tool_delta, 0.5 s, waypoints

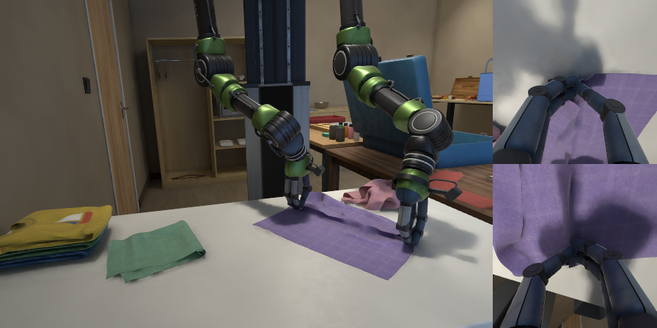R 136 332 844, 0 100 0, -73 0 -69, 0, tips 0 -7 145, 12 4 146, -12 3 146. L 340 332 625, 0 100 0, -74 0 -67, 0, tips 0 6 146, 12 -3 147, -12 -4 147. Base. Camera 1149, -1 24 97, 100 4 0

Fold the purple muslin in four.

R499500503500500500500t500524486i500481490m500481489 L499500503500500500501t500474485i500520489m500520489 B500500500
